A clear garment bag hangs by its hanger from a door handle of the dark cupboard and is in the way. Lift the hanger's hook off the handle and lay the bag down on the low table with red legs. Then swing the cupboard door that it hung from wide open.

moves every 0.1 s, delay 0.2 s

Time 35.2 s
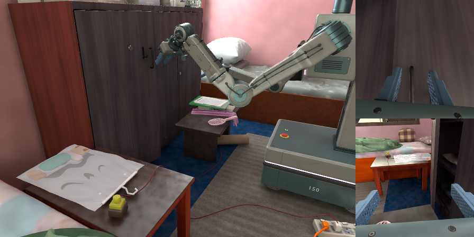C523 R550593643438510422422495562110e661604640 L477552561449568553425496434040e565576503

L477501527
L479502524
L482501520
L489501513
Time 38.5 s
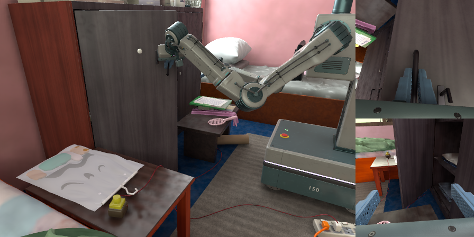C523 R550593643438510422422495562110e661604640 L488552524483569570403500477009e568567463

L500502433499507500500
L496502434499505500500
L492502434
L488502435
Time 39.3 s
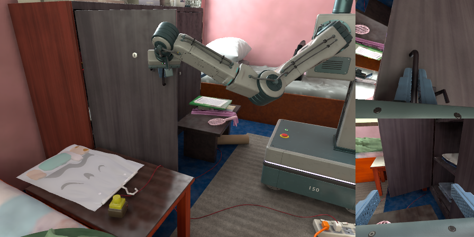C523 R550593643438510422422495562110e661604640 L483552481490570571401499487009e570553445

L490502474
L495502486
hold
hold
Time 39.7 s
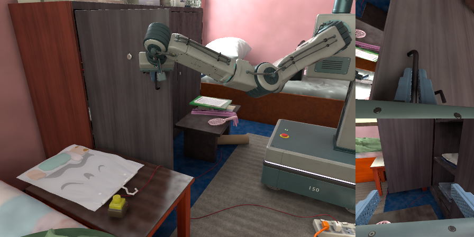C523 R550593643438510422422495562110e661604640 L478552471489570571401499485009e567548447

hold
hold
L502502499499499499513
hold
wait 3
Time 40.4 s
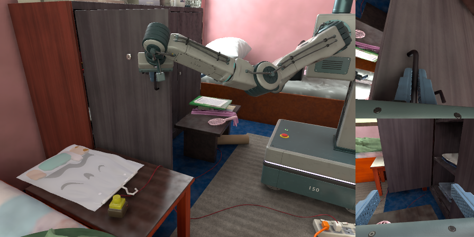C523 R550593643438510422422495562110e661604640 L478552471489570570401499485009e567548447

L501499500500500500500
L500499500500500500504
L498500500
L498499496
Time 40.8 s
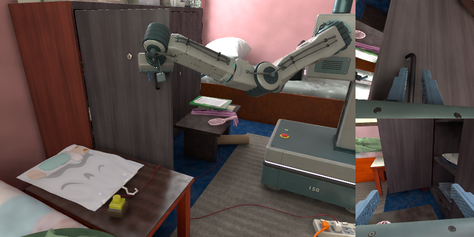C523 R550593643438510422422495562110e661604640 L478553470489570570401500485026e567548447

L500497489
L503492481500499500506
L505486473500496501500
L505480468500493501509
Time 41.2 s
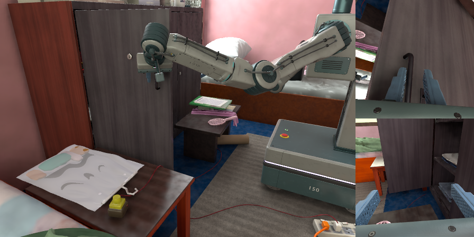C523 R550593643438510422422495562110e661604640 L478552467489570570401500485032e566546448

L506476466500491500500
L505477470500491500504
L504481477500492500500
L503487485500494500500
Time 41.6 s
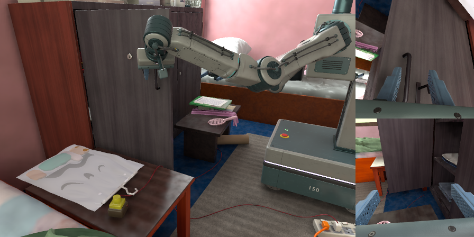C523 R550592643438510422422495562110e661604640 L479545456483570569403500476045e569541442

hold
hold
hold
hold
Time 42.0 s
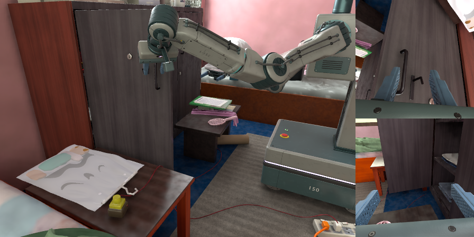C523 R550593643438510422422495562110e661604640 L479542453479570568404500471045e570540440

hold
hold
L503500500
hold
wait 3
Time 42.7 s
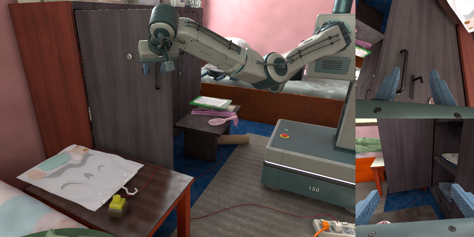C523 R550593643438510422422495562110e661604640 L480542452479570568404500471045e570540440

hold
hold
hold
hold
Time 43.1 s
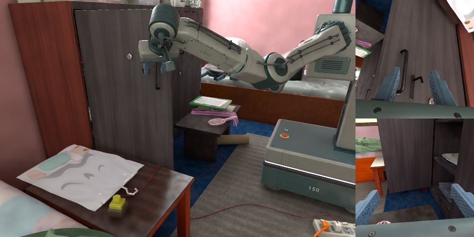C523 R550593643438510422422495562110e661604640 L480542452479570568404500471045e570540440

hold
hold
hold
hold
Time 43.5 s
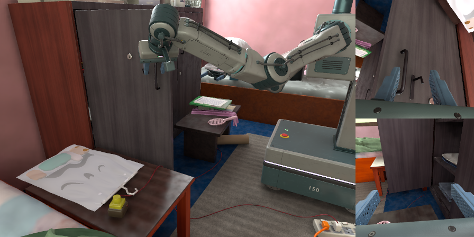C523 R550593643438510422422495562110e661604640 L480542452479570568404500471045e570540440

done
